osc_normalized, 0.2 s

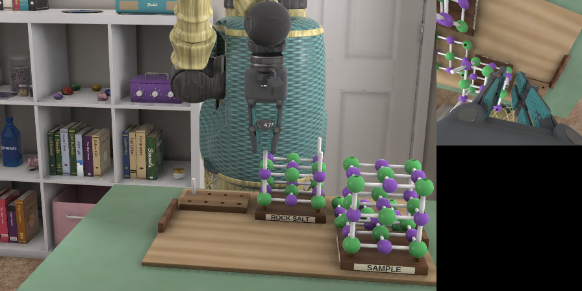R 710 -44 176, 0 0 -100, -12 -99 0, 22. Camera 1872 -120 490, -96 -1 -27, -2 100 1

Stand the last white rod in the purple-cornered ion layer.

[-0.046, -0.067, 0.155, 0.000, 0.000, 0.000, 0.61]
